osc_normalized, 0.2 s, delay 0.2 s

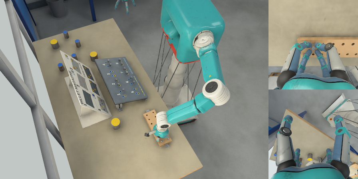R 322 -399 215, 0 0 -100, 0 100 0, 126, tips 0 -73 123, 72 0 123, 0 72 123, -72 0 123. L 356 564 48, 0 0 -100, 82 -58 0, 16, tips 0 14 124, 15 0 124, 0 -15 124, -15 0 124. Base. Camera 625 998 1303, -14 -52 -84, -97 26 0

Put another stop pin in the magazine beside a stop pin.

[0.000, 0.000, 0.000, 0.000, 0.000, 0.000, -1.00, 0.000, 0.000, 0.000, 0.000, 0.000, 0.000, 0.000, 0.000, 0.000, 0.000, 0.000, 0.000, 0.000, 0.000, 0.000, 0.000, 0.000, 0.000, 1.00, 0.000, 0.013, 0.006, 0.004, 0.000, 0.006, 0.000, -0.014, 0.006, 0.000, 0.000, 0.004, 0.000, 0.000, 0.000]
